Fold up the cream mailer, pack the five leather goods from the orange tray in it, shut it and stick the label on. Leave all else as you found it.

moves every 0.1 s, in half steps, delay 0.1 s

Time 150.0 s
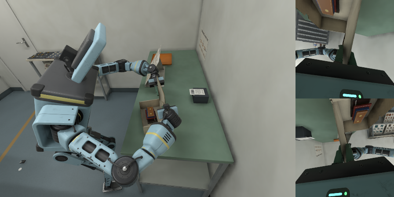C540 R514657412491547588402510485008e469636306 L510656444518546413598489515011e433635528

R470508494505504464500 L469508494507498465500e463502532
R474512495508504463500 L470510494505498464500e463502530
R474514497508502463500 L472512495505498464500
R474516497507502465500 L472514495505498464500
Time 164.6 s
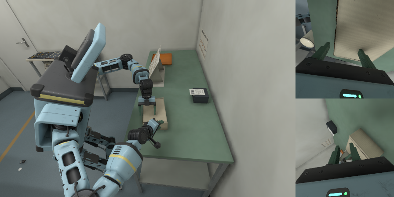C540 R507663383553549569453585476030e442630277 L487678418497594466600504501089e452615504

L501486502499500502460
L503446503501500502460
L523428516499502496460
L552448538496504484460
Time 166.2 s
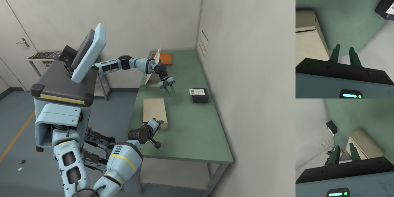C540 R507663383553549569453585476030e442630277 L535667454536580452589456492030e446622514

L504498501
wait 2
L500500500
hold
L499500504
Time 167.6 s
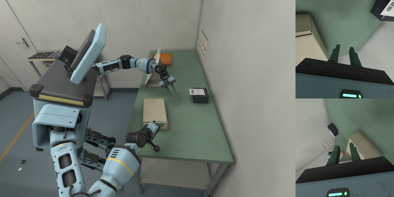C540 R507662378555549568452585478030e438630274 L537667456538579452588453492030e447621516

L486500538500494500500 B501497486
L483500541500494500500 B501497485
L483500544500494500500 B501498483
L482500545500492500500 B502497482
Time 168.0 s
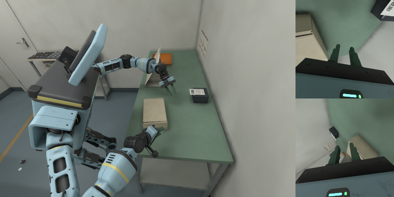C540 R507663371558549565451585480030e433630270 L537667456538579452588452492030e448621519

L480502549500492502500 B502497481
L480502550500492502500 B502497480
L479500552500492500500 B502496479
L479498556500492500500 B502496479
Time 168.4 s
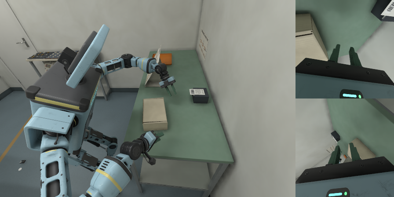C540 R505663361562549561450585483030e426630266 L537667455538579451588453493030e449621521

L478500558500492500500 B502496478
L477500558500492500500 B502496477
L476500560500490500500e461490537 B502496477
L475500561500490500500 B502496476
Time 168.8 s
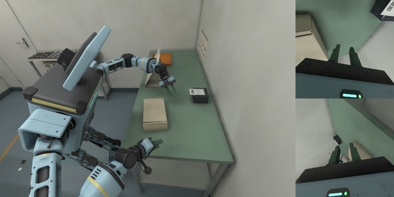C540 R503663350566549557449585487030e418630261 L537667456538579451588453492030e450621523

L476500561500490500500 B502496476
L475502562500490502500 B502496476
L476500562500490500500 B502496476
L475500562500492500500 B502495475
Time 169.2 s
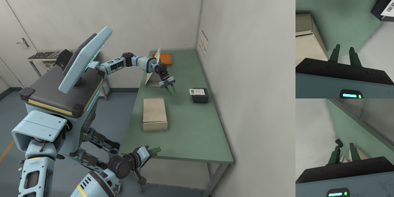C540 R500663339570549552448585490030e408630256 L537667456538579452588453493030e451620524

L476500561500492500500 B502495475
L475500561500490500500 B502496476
L476500560500490502500 B502496477
L478500560500490502500 B502496477
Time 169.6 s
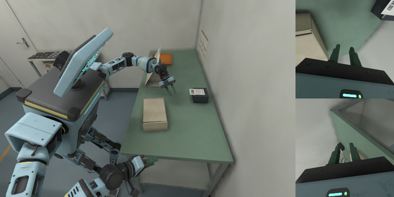C540 R495663328574549547448585494030e398630252 L537667455539578451588452493030e451620524

L476502557500492500500 B502496477
L477500555500492500500 B502496478
L480500556500492500500 B502496479
L480500552500492500500 B502497479
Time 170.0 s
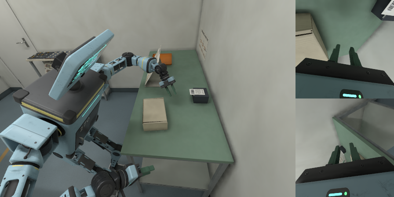C540 R491663318577549541447585498030e388630249 L537667455538579451588453493030e451619524

L481500550500492500500 B501497480
L481500549500492500500 B501497482
L481500545500494500500 B502497483
L485500540500494500500 B502497483
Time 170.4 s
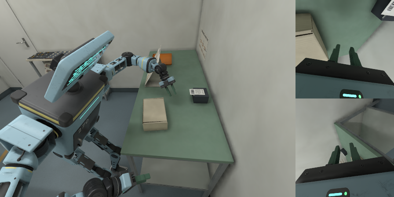C540 R486663310579549537447585501030e380630247 L537667455538579451588453493030e450619523

L487502538500494500500 B501497484
L486500535500494500500 B501497486
L486498533500494500500 B501498488
L489500528 B501498489
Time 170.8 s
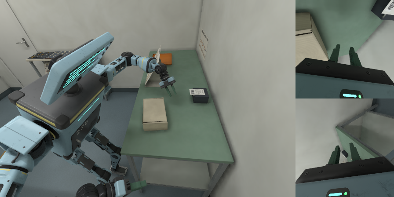C540 R483663303581549533447585504030e373630245 L537667455539578451588452493030e450618521

L493502525501496502500 B501498490
L494500521 B501499492
L495500516500498500500 B501499494
L494500514 B500499495
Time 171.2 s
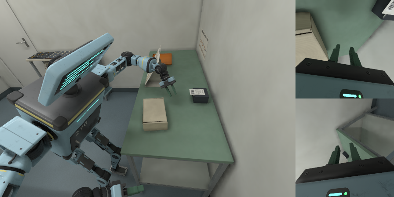C540 R480663300582549531448585505030e369630245 L537667455538579451588453492030e450617520

L496500508500498500500 B500499496
L497500503
L501500502
hold
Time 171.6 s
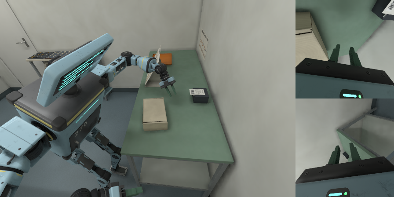C540 R479663298582549530448585505030e367630244 L537667455538579451588453492030e449617520

hold
hold
E501499
E516498
E545497
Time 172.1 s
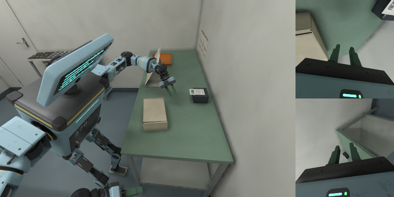C540 R479663299582549530448585505030e367630244 L537667455538579451588453492030e449617520

E577495
E600493
E603493
E585494
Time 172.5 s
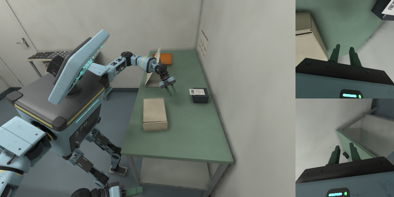C540 R479663299582549530448585505030e367630244 L537667455538579451588453492030e449617520

E553496
hold
hold
hold
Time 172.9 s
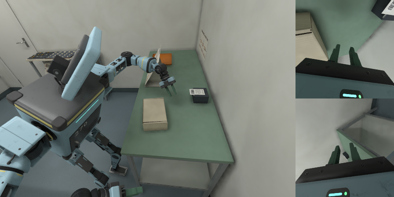C540 R479663299582549530448585505030e367630244 L537667455538579451588453492030e449617520

hold
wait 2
L532502527498502493500
L562506556495504486500
L573508567496504484500
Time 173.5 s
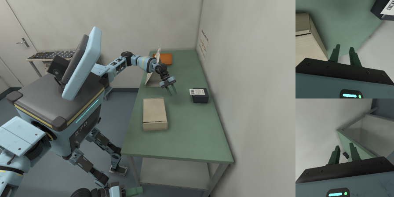C540 R479663298582549530448585505030e367630244 L540667457539578451587451492030e450617520

L576508565496502482500
L576504565496502482500
L571510562496504482500
L563532550497504481500
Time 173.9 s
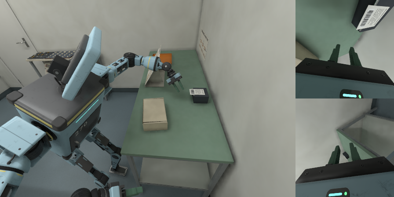C540 R479663299582549530448585505030e367630244 L556669471547571447580441492030e456618517

L551552534497504481500
L531552516498502485500
L513538505498500491500
L504520501499500496500
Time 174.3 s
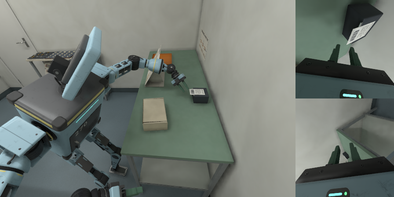C540 R480663299582549530447585505030e367630244 L567677479554563443572431491030e463623512

L502508499
hold
L500502500
hold
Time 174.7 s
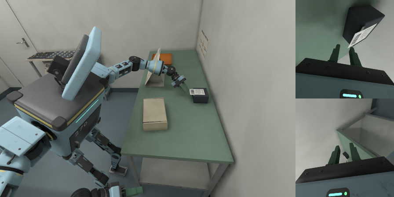C540 R480663299582549530448585505030e367630244 L568680479555561443570429491030e464624511

hold
L530500506
L556502508500502500500
L555502502
L537500499
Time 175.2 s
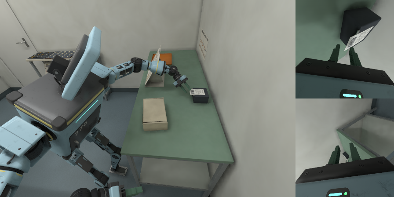C540 R479663299582549530448585505030e367630244 L573680480554561443570429491030e469627507

L519490499
L506484500
L504488501
hold
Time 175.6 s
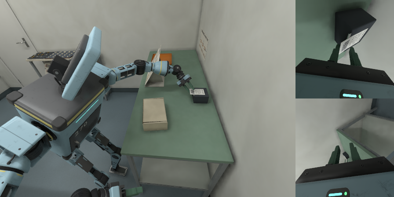C540 R479663299582549530448585505030e367630244 L579679479554561442570430491030e474628502

L502500501
hold
L502500501500500500470
L502494501
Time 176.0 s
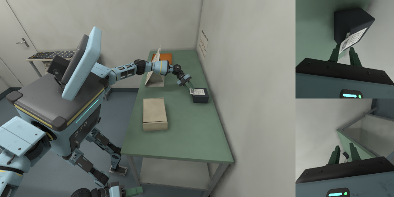C540 R479663299582549530448585505030e367630244 L579678479554562443570430491030e474628502

L504490499
L502496499
hold
hold
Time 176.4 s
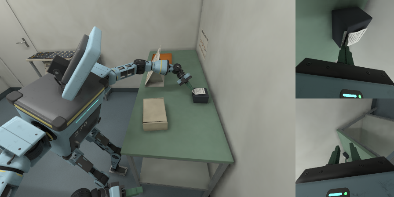C540 R480663299582549530448585505030e367630244 L579676480555561443570429491000e474627502

L498502499
L501488498e502488501
L507470498e505482497
L519450497e516482486
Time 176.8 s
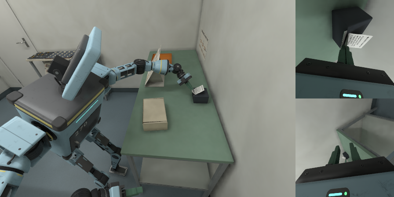C540 R480663299582549530448585505030e367630244 L579675479554561443570429491000e474626502

L530440497500500500500e526480474
L532428496
L527422493
L505428481500498500500
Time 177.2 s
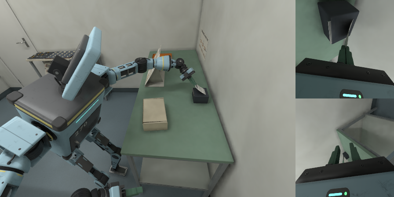C540 R480663299582549530448585505030e367630244 L585662479554561442570429491000e479622497

L481438468500496500500
L460462454500494500500
L449488441
L442502431500496500500
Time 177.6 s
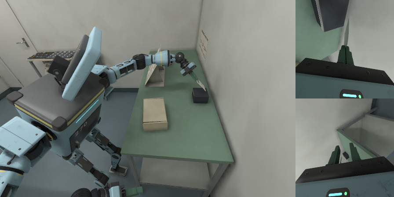C540 R479663299582549530448585505030e367630244 L582649472556561444571430493000e474616503

L438504422500496500500
L433502416498496499500
L429502415498496499500
L429502415500496500500
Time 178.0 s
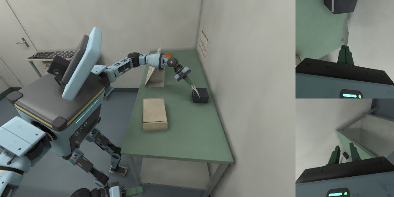C540 R479663299582549530448585505030e367630244 L569650456558561446570429495000e464616512

L432504414499496502500
L434504414499496502500
L433502416499496502500
L431502416500496500500
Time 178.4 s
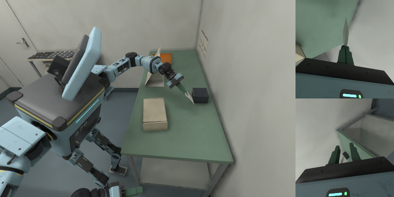C540 R479663299582549530448585505030e367630244 L553650438560561448571429498000e460616514

L433504418500496500500e517492492
L441504427499496502500
L457500445498496501500
L473504468
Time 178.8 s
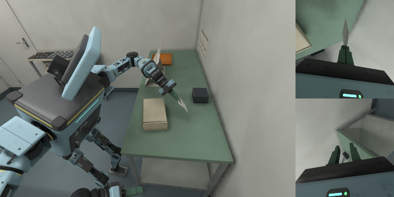C540 R479662299582549530448585505030e367630245 L539651420562561450570429500000e463615512

L488500484500500500500
hold
hold
hold
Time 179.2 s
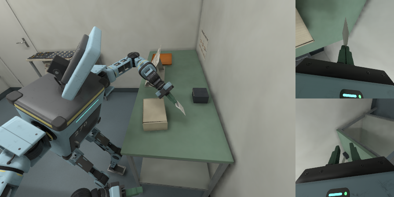C540 R479663299582549530448585505030e367630244 L535651416562561451571429501000e465615511

B498500500
B488500500
B473501500
B458502500
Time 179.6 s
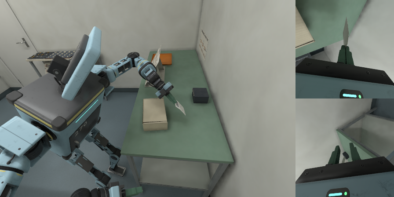C540 R479663299582549530447585506030e365630245 L535652416562561451571430501000e463615512

B448502500
B444502500
B446502499
B452502499
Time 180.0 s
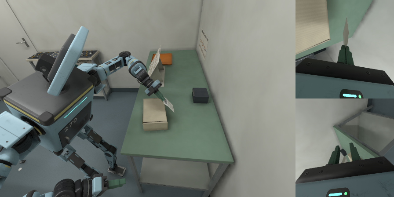C540 R461662307582549530448585505030e346630254 L517651424562561451571429501000e444615520

B464502500
B479501500
hold
hold
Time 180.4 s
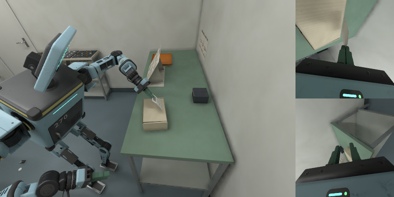C540 R442662315582548530448585505030e331630261 L498650432562561450570429501000e429615527

hold
hold
hold
hold
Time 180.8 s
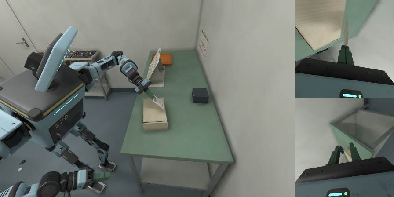C540 R444663314582549530448585506030e331630260 L500651431562561450571429501000e429615527

hold
L491526502
L482548504
L486544505
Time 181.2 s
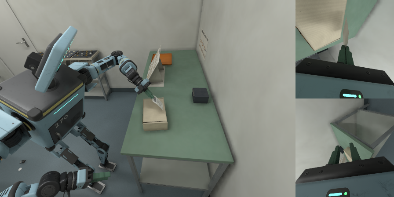C540 R444663314582549530448585506030e331630260 L500651431562561450571429501000e429616527

L495530503
L488526499
L480530499
L478536498500498500500
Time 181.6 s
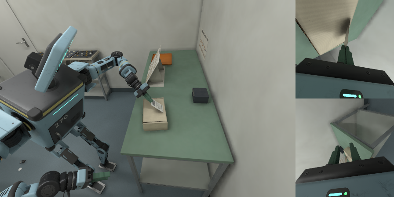C540 R444663314582549530448585506030e331630260 L496661432562561450571429501000e428618528

L482540499
L482538499
L480532499
L484528500
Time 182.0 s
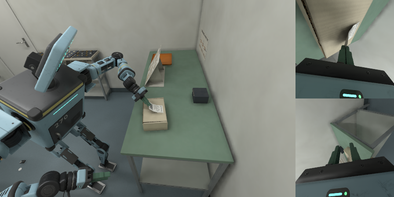C540 R444663314582549530448585506030e331630260 L492668432562561451571429501000e427620528

L490526499
L494516500
hold
hold
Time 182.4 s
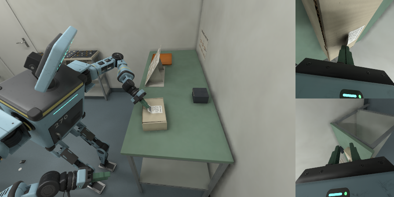C540 R444663314582549530448585505030e331630260 L490674432563561451570429501000e427621528

L500502500499500502513
L498498499
L496492501
L490486499501500502500
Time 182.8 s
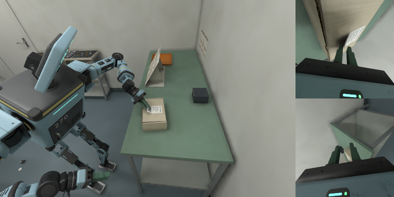C540 R444663314582549530448585506030e331630260 L489674432562561451571429501013e427621528

L481484501505498514500
L475482502507496527500
L473482501510496532500
L477484500512496532500
